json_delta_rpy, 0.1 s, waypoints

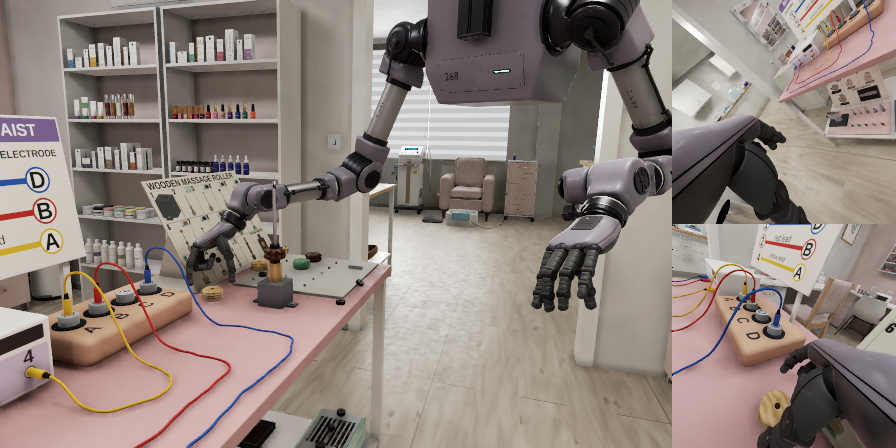R 516 -399 808, 14 31 -94, 92 -40 0, 54, tips 15 0 125, 25 93 126, 5 44 74, -11 40 66, -27 37 59. L 292 316 897, 20 14 -97, -97 19 -17, 96, tips 15 12 123, 26 -105 124, 5 -106 125, -16 -106 122, -40 -102 103. Base. Camera 1018 603 1141, -65 -74 -18, -75 66 1

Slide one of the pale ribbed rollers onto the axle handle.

{"right": {"position": {"x": 0.0, "y": 0.0, "z": -20.0}, "rotation": {"roll": -0.2, "pitch": 0.2, "yaw": 0.5}, "grip": 0.50, "thumb": {"thumb_x": 0.0, "thumb_y": 3.0, "thumb_z": 0.0}, "index": {"index_x": 0.0, "index_y": -5.2, "index_z": -2.5}, "middle": {"middle_x": 0.0, "middle_y": 0.0, "middle_z": 0.1}, "ring": {"ring_x": -0.2, "ring_y": 0.1, "ring_z": -0.8}, "little": {"little_x": -0.4, "little_y": 0.3, "little_z": -0.8}}, "left": {"position": {"x": 0.3, "y": -0.1, "z": -0.4}, "rotation": {"roll": 0.0, "pitch": 0.0, "yaw": 0.4}}, "base": {"forward": -0.1, "left": 0.0, "turn_left": 0.0}}
